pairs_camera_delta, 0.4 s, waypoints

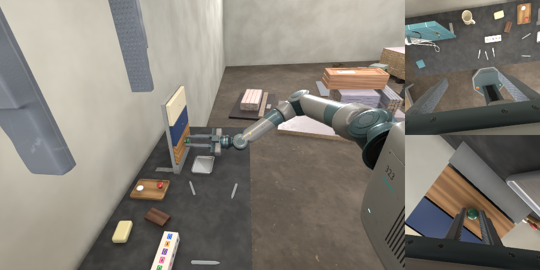R -70 31 1091, -98 -2 18, -9 90 -42, 34. L -80 -25 184, 8 86 51, 16 -52 84, 128. Base. Camera 691, -8 -86 -51

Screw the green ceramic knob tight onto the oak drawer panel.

R: position x=+1 y=+1 z=+2 rotation rx=+36.2 ry=+0.7 rz=-6.7 grip=+10 | L: position x=+0 y=+0 z=+0 rotation rx=+0.0 ry=+0.0 rz=+0.0 | base forward=+0 left=+0 turn_left=+0.0
